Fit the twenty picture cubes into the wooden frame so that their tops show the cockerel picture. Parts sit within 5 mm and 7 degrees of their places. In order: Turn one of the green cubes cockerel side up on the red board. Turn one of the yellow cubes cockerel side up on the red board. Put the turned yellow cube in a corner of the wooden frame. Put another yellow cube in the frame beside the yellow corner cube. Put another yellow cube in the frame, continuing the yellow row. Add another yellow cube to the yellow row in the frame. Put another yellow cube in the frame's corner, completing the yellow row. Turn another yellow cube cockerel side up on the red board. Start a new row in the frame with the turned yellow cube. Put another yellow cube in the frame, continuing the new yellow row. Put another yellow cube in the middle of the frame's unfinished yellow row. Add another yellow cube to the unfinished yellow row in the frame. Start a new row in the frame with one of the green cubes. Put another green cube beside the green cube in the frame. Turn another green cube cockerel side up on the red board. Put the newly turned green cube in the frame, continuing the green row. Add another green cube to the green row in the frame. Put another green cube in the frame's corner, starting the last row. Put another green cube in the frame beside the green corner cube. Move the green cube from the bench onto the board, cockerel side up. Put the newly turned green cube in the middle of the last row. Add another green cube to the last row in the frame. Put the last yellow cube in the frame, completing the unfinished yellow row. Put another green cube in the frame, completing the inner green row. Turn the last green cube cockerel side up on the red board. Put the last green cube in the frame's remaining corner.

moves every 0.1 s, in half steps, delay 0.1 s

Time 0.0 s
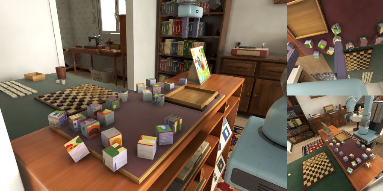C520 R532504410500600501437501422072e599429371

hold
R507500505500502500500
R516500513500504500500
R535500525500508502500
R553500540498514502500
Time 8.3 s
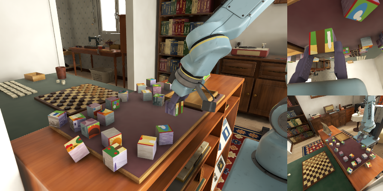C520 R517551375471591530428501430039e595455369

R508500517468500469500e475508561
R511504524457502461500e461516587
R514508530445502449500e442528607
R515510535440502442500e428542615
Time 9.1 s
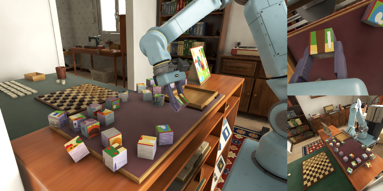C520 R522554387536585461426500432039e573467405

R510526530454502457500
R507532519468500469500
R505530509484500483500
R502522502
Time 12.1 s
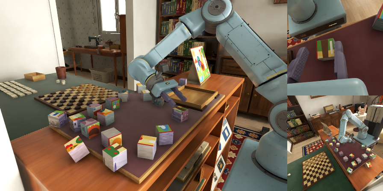C520 R523557392557551436425500434052e561485424

R428474427545500539500
R417482419550500544500
R413488418554502546500
R409494416555502549500
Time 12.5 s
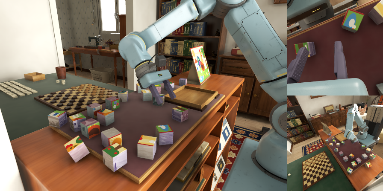C520 R508551378539581457425501433052e561473405

R409498418555502549500
R412504424552502546500e480492418
R422508430548502544500e474502431
R430514439543502539500
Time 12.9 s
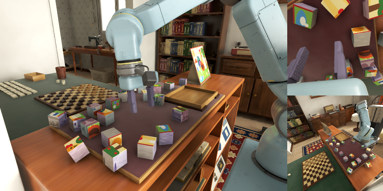C520 R489550360507600494425501434052e558468385

R443518449534500531500
R462520468523500520500
R480518483513500510500
R492512497
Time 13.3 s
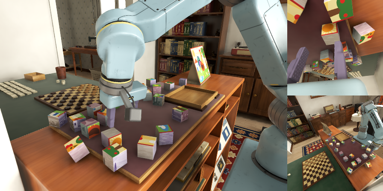C520 R476553349484597519424500435052e552470372

R498506502502500502500
R500502500
hold
hold
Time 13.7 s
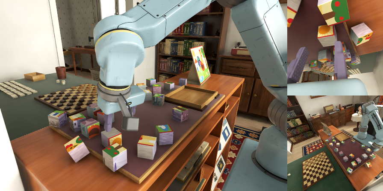C520 R475554348482596521424500435052e551471371

R499504504502500502500
R495510505507500505500
R490522511514502512500
R485536516523502520500
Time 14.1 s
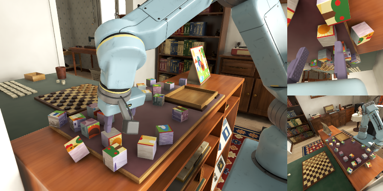C520 R475556349479595525424500435052e551471370

R485542520527500522500
R483542518529500525500
R485534516523502520500
R490524511516500515480
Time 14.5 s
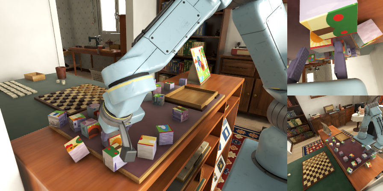C520 R471565353464583542424500435052e548473363

R497512508509500507500
R501504504506500503500
hold
R502502500
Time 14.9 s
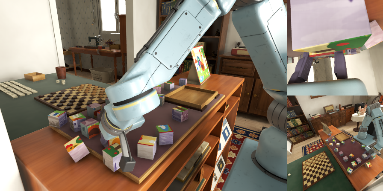C520 R471567354460579547424500435039e547474359

hold
hold
R502492500498500500490
R502480500
R500462500
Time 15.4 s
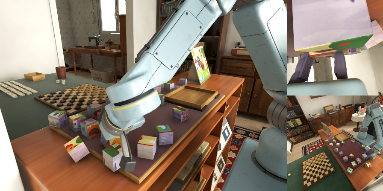C520 R471566354460579547424500435039e547474359

R502448502498500498500
R513448518488502488500
R527458534473504478500
R537476548460506468500
